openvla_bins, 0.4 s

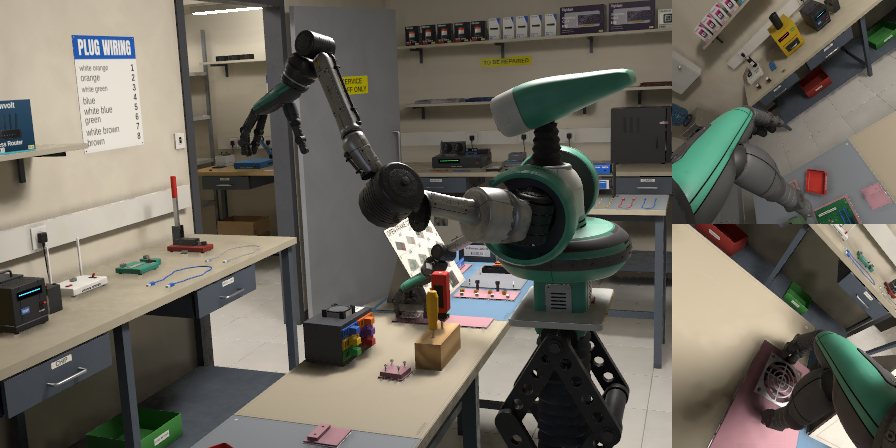R 237 279 2583, 5 98 18, -91 -3 42, 72, tips 15 3 124, 24 90 125, 6 90 125, -10 40 66, -22 39 59. L -118 -151 1665, 6 98 18, 92 2 -40, 96, tips 15 12 123, 21 -106 124, 4 -106 125, -13 -107 122, -28 -104 102. Base. Camera 763, -6 -98 -18

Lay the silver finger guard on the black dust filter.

128 127 128 128 128 128 167 128 131 128 128 124 128 128 123 128 128 128 128 128 128 128 128 128 128 128 128 128 255 128 128 128 128 128 128 128 128 128 128 128 128 128 128 128 128 128 128
